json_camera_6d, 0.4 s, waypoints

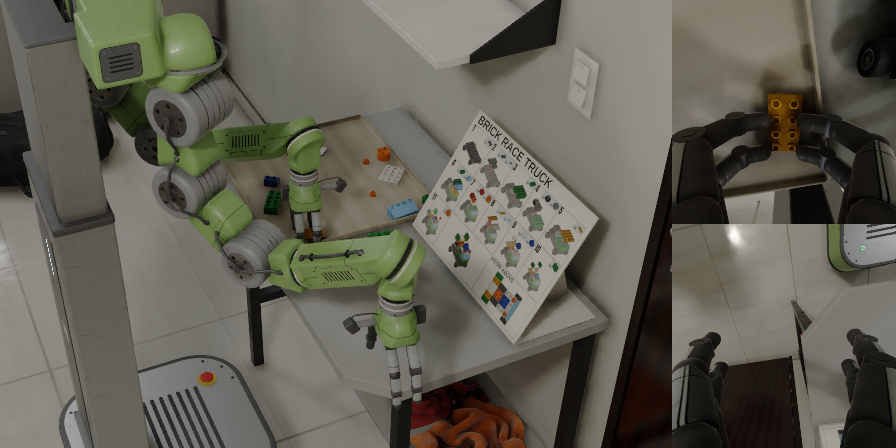R 101 255 1867, 0 79 61, -28 -59 76, 126, tips 18 -74 147, 18 74 147, -18 74 147, -18 -74 147. L -66 24 2320, 0 79 61, 17 60 -78, 22, tips 18 19 129, 18 -20 130, -18 -20 130, -18 21 131. Base. Camera 1439, 0 -79 -61
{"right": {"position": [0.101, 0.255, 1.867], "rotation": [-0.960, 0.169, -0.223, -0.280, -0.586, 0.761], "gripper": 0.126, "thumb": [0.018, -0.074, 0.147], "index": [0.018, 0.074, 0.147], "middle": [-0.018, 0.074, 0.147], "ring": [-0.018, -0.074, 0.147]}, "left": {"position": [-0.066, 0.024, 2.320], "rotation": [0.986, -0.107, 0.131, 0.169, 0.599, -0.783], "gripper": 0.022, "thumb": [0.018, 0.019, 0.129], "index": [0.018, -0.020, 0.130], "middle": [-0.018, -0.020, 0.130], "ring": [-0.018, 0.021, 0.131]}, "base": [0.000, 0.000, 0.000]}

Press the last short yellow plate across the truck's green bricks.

{"right": {"position": [0.101, 0.255, 1.868], "rotation": [-0.960, 0.169, -0.223, -0.280, -0.585, 0.761], "gripper": 0.126, "thumb": [0.018, -0.074, 0.147], "index": [0.018, 0.074, 0.147], "middle": [-0.018, 0.074, 0.147], "ring": [-0.018, -0.074, 0.147]}, "left": {"position": [-0.065, 0.012, 2.310], "rotation": [0.984, -0.107, 0.142, 0.178, 0.601, -0.780], "gripper": 0.005, "thumb": [0.018, 0.017, 0.129], "index": [0.018, -0.013, 0.128], "middle": [-0.018, -0.014, 0.127], "ring": [-0.018, 0.012, 0.127]}, "base": [0.000, 0.000, 0.000]}
